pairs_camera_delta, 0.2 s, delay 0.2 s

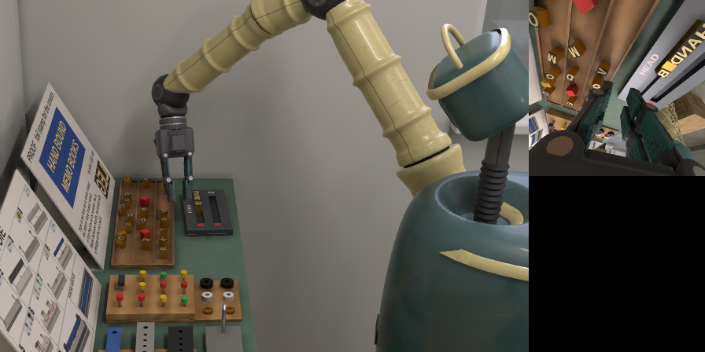R -194 39 2006, 8 100 -2, 96 -8 27, 24. Base. Camera 997, 5 -90 -43

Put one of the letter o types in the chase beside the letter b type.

position x=-85 y=+29 z=-61 rotation rx=+0.8 ry=-12.9 rz=-6.1 | base forward=+0 left=+0 turn_left=+0.0
